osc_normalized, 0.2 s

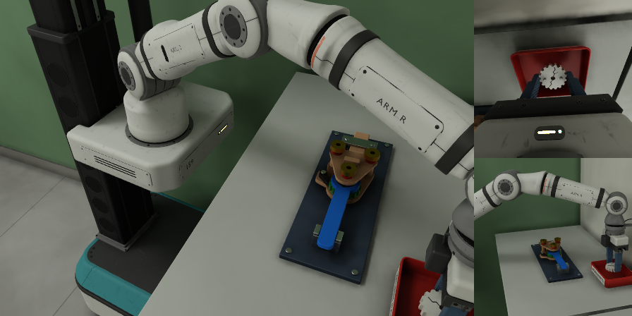R 724 -247 51, 0 -1 -100, 10 -99 1, 54. Base. Camera 629 -633 562, -37 66 -65, 88 48 -1

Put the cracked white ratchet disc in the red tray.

[-0.003, -0.004, -0.108, 0.000, 0.000, 0.000, 0.20, 0.000, 0.000, 0.000]
